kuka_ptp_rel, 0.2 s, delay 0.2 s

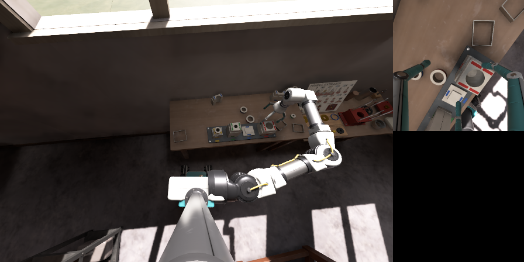R joints 101 76 -105 74 -86 85 -9, 511 -556 141, 1 0 -100, -99 -11 -1, 144, tips 0 -87 199, 64 37 199, -64 37 199. Torso joints 402. Base. Camera 44 -12 1061, 36 1 -93, 1 -100 -1

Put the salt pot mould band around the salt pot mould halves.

PTP_REL {A1 2.00, A2 -1.20, A3 -0.45, A4 7.45, A5 0.44, A6 1.33, A7 8.08}
GRIP(143.8)
